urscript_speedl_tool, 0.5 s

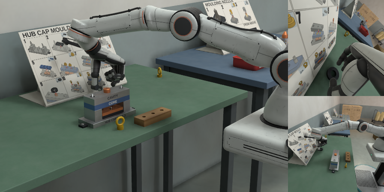R -154 582 1843, 2 100 0, 67 -1 74, 31, tips 23 30 158, 23 103 160, 9 62 105, -14 57 94, -30 56 84. Base. Camera 608, 0 32 95, 100 1 0

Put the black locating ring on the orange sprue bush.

speedl(in_tool([0.001, -0.001, 0.024, 0.00, 0.00, 0.02]), a=5)
rq_move(197)
set_thumb([0.000, 0.000, 0.000])
set_index([0.000, 0.000, 0.000])
set_middle([0.000, 0.000, 0.000])
set_ring([0.000, 0.000, 0.000])
set_little([0.000, 0.000, 0.000])
set_base([0.000, 0.000, 0.000])
